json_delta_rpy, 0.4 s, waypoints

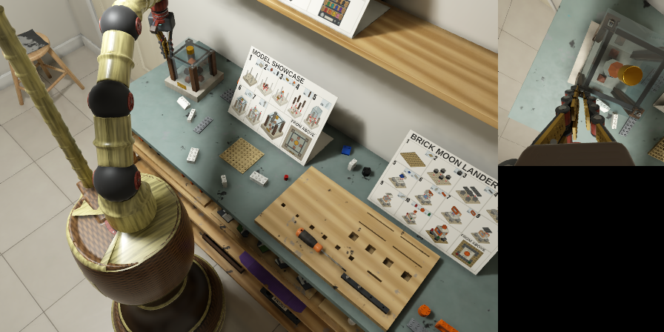R 514 561 188, 0 -1 -100, 67 -74 0, 8. Base. Camera -65 -753 1298, 35 47 -81, 79 -61 -1

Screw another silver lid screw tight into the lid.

{"arm": {"position": {"x": 0.8, "y": 8.6, "z": -0.2}, "rotation": {"roll": 0.7, "pitch": 0.1, "yaw": -56.9}, "grip": 0.00}, "base": {"forward": 0.1, "left": 0.1, "turn_left": 0.0}}
